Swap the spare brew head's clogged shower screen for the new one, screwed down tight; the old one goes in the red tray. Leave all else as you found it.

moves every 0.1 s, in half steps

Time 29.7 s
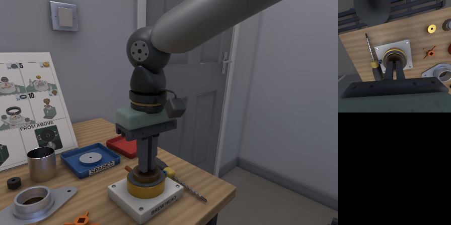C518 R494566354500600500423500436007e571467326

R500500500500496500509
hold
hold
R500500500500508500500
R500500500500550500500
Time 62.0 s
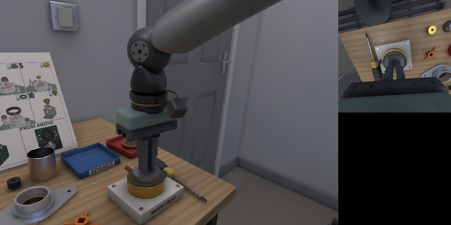C518 R494566354500600500423500436008e570467324

hold
hold
R500500500500508500500
R500500500500550500500
R500500500500594500500
R500500500500612500500
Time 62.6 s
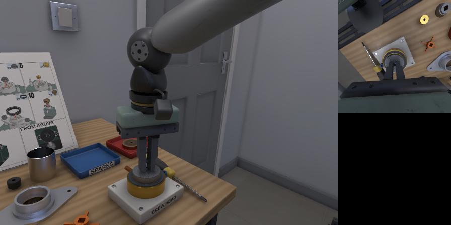C518 R494566354500600500405500469007e570467323

R501500501500616500500
R501500501500616500500
R501500501500616500500
R501500501500616500500
R501500501500616500500
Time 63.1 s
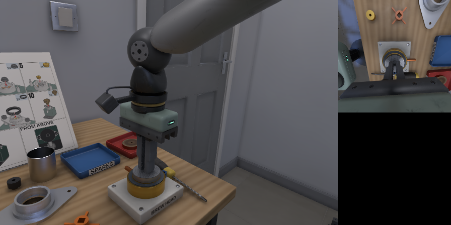C518 R494566354499600500430499572007e570467322

R503500500499616499500e494500489
R503500500499616499500
R503500500500616497500
R503500500499616499500
R503500500500616500500
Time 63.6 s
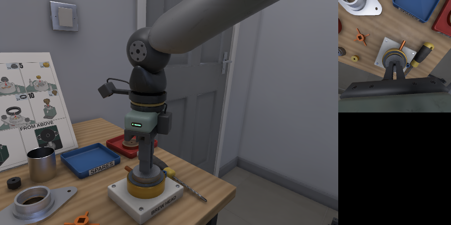C518 R494566354500600500534500594007e568467320

R503500500500616500500
R504500498499616499500
R503500497499616499500
R503500497500616500500
R501500499500616500500
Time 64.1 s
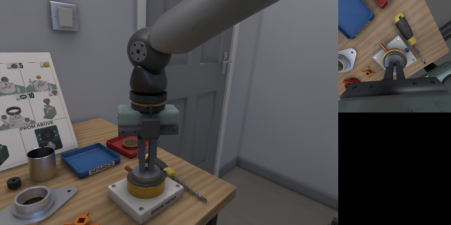C518 R494566354500600501599500510007e568467319

R501500499499616499500e493502486
R500500497499616499500
R500500497500616500500
R500500497501616501500
R500500497500614500500
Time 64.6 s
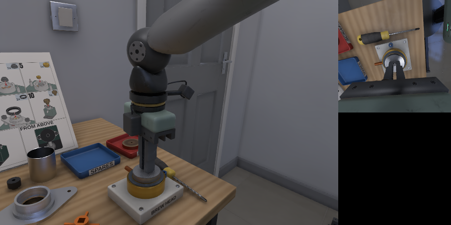C518 R494566354500600501552500415007e566468316

R499500499499606501500
R499500499499566501500
R499500499500524500510
R499500499500504500508
hold
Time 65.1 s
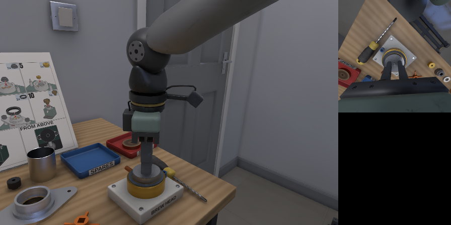C518 R494566354500600500503500400016e566468315

hold
R500500500500490500500
R500500500500450500500
R500500500500406500500
R501500501500388500500
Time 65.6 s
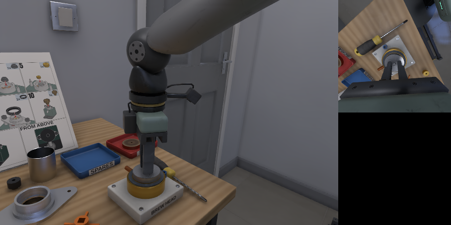C518 R494566354500600500540500408015e566468316

R501500501500384500500
R500500500500384500500
R500500500500384500500
R500500500500384500500
R500500500500384500500e500500500
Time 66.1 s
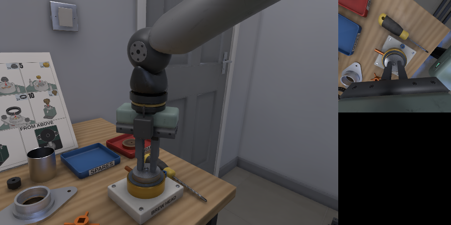C518 R494566354500600500600500496015e568467319

R500500500500384500500
R499500499500384500500
R499500501500386500500
R500500500500384500500
R500500500500384500500
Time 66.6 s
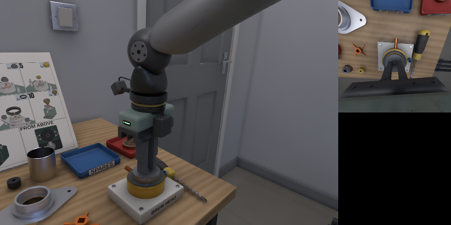C518 R494566354500600500547500588015e568467320

R500500500501384499500
R500500500501384499500
R500500500500384500500
R500500500500384500500
R500500500500384500500
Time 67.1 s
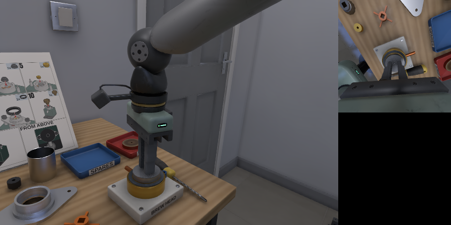C518 R494566354500600500451500587015e569467322

R500500500500384500500
R500500500500384500500
R500500500501386499500
R500500500501386499500
R500500500500384500500
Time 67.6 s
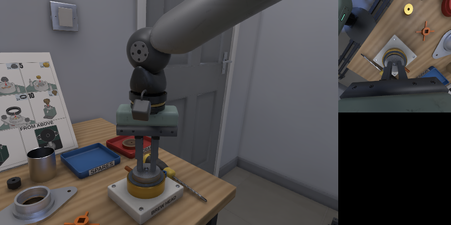C518 R494566354500600501401500483015e570467324

R501500501500392500500
R500500500500434500500
R500500500500478500500
R500500500
hold
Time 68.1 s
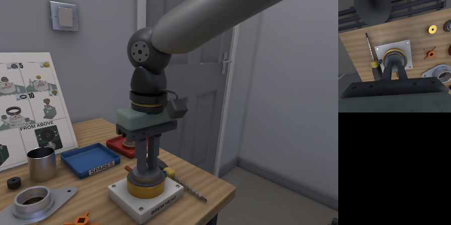C518 R494566354500600501423500436015e570467324

R500500500500500500485
hold
hold
hold
R500500500500508500500
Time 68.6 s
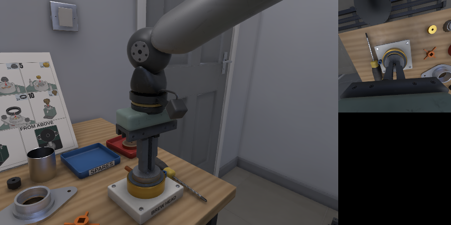C518 R494566354500600501423500436008e570467324

R500500500500550500500e495500490
R500500500500594500500
R500500500500612500500
R500500500500616500500
R501500501500616500500
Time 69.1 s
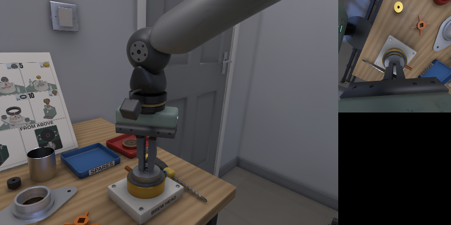C518 R494566354500600500403500524008e569467323

R501500501500616500500
R501500501500616500500
R501500501500616500500
R501500501500616500500
R503500500500616500500
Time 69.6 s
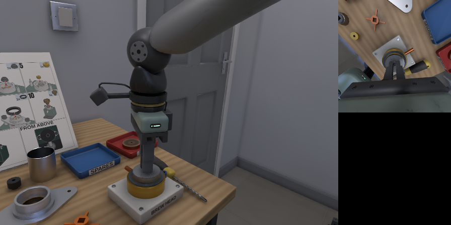C518 R494566354500600500479500598008e569467322

R503500500500616500500
R503500500500616500500
R503500500499616499500
R501500499499616499500e492502488
R501500499500616500500
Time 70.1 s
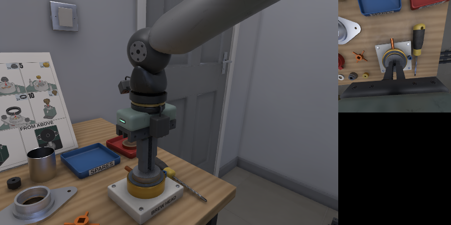C518 R494566354500600500579500561008e568467320

R501500499500614500500
R501500499500614500500
R501500499500616500500
R501500499500616500500
R501500499499616501500
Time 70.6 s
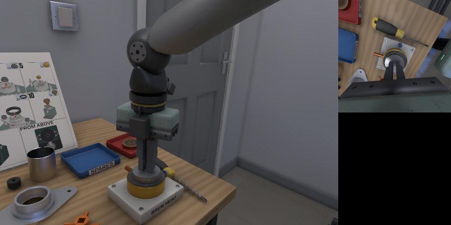C518 R494566354500600501590500456008e567468317

R501500499499616501500
R501500499500616500500
R501500499499616499500e491504484
R500500500500608500500
R500500500500566500500
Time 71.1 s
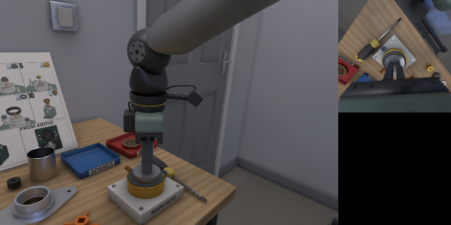C518 R494566354500600500507500400008e566468314

R500500500500522500510
R500500500500504500508
hold
hold
R500500500500490500500
